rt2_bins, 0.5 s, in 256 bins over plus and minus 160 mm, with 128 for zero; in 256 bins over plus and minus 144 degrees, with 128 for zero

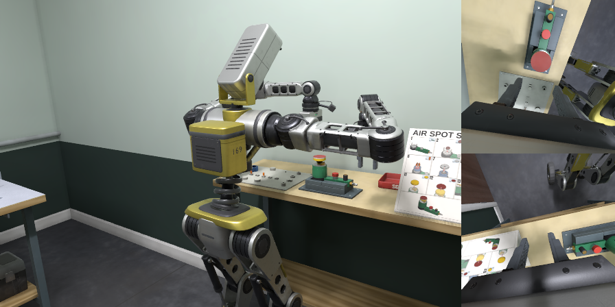R 278 -370 157, 0 0 -100, -7 100 0, 40. L 382 -86 196, -1 1 -100, -100 -6 0, 62. Base. Camera -975 -908 536, 71 67 -23, 67 -74 -6

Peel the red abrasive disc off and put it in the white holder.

0 128 128 128 128 128 128 162 131 103 105 128 128 128 110 128 128 128
